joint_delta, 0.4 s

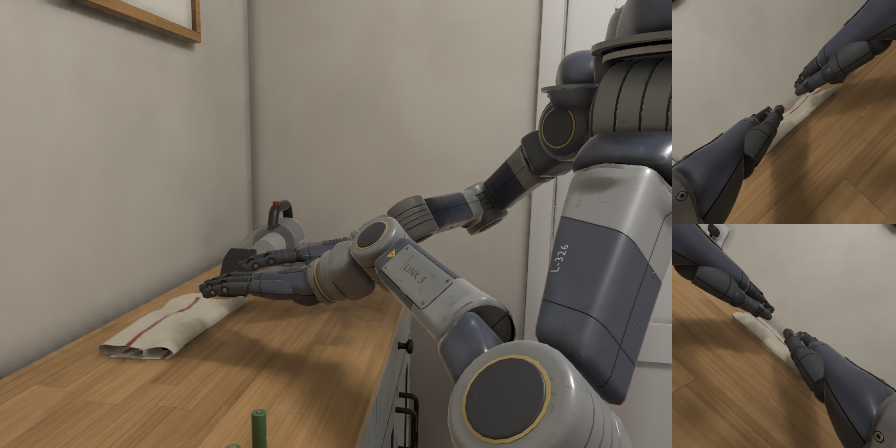R joints 49 57 -104 110 -3 -55 70, 524 -66 909, 42 12 -90, 87 24 44, 30, tips 56 104 74, 27 143 97, 4 153 102, -18 145 98, -40 123 85. L joints 53 45 -99 111 -4 -55 56, 522 75 909, 43 -11 -90, -87 22 -44, 31, tips 55 -104 74, 27 -146 94, 4 -153 102, -18 -145 98, -40 -123 85. Torso joints 576. Base. Camera 240 751 1178, 25 -96 -16, -97 -25 0

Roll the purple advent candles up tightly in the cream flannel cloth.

R459467521355447611525499t500500500i500500500m500500500r500500500l500500500 L449487530355459618531501t500500501i500500500m500500500r500500500l500500501 B500500500
